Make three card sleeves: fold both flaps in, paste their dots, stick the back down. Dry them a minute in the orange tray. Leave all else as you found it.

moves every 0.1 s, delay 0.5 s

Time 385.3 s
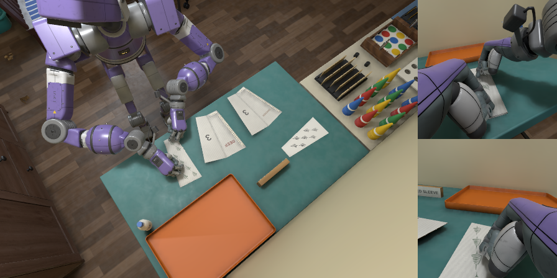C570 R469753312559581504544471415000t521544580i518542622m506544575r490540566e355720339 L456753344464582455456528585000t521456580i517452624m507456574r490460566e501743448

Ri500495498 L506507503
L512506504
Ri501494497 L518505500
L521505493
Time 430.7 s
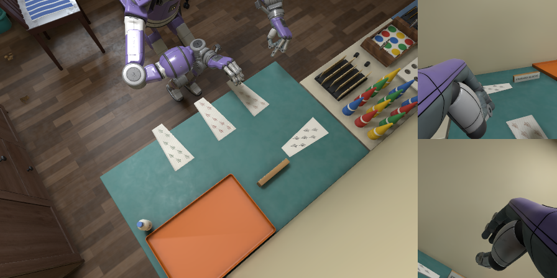C570 R526710396559547434531412465025t515527624i521567625m504567625r488567622e420714407 L564709427477581445437531572000t521456580i518452624m507456574r490460566e571712540

B474525490
B480519492
B485514495
B491508497
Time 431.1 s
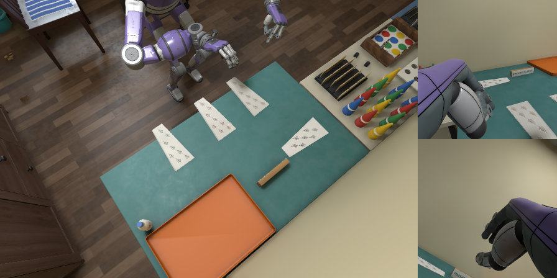C570 R522710415556547431530412464025t515527624i521567625m504567625r488567622e417714430 L561709445475580446440531574000t521456580i518452624m507456574r490460566e573712557

hold
hold
hold
hold
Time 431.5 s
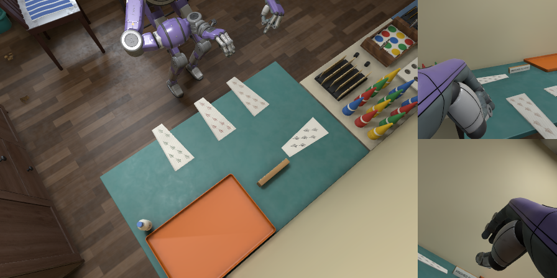C570 R519710427554547430529412463025t515527624i521567625m504567625r488567622e415714443 L560709456474580447442531575000t521456580i518452624m507456574r490460566e574712567

hold
R499523502500499500500
R498546502e493518509
R497558503500498500500e493521512
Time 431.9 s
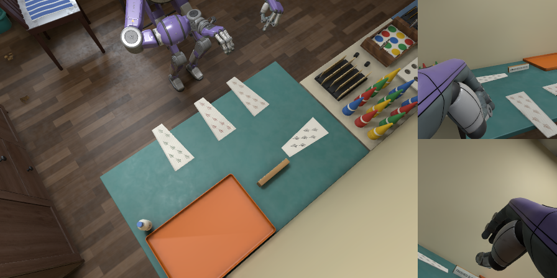C570 R519711428554547430529412463025t515527624i521567625m504567625r488567622e415714444 L559709457473581447442531576000t521456580i518452624m507456574r490460566e574712567

R498555503e495520512
R498557504500498500500e497521512
R498555503e500519512
R501553499e504518511
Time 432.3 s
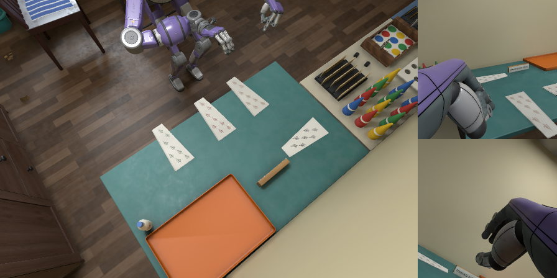C570 R519717429554547430529412463025t515527624i521567625m504567625r488567622e413718446 L559709457473581447442531576000t521456580i518452624m507456574r490460566e574712567

R505545494500499500500e508514509
R512528486e512508503
R517510480e515501498
R519500478
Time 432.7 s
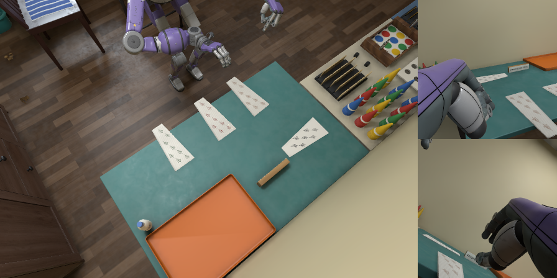C570 R518740430556547431530412464025t515527624i521567625m504567625r488567622e412727451 L559709457473581447442531576000t521456580i518452624m507456574r490460566e574712568

R516499482
R509500489
hold
hold
